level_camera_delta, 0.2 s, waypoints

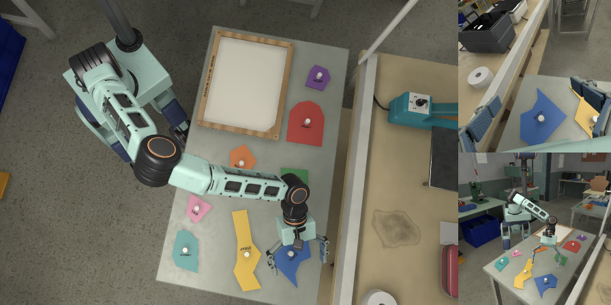R 216 1000 -140, 16 62 -77, -97 -3 -23, 138. Camera 1164, 1 98 20, 100 -1 0

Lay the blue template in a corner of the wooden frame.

R503516522505512498500
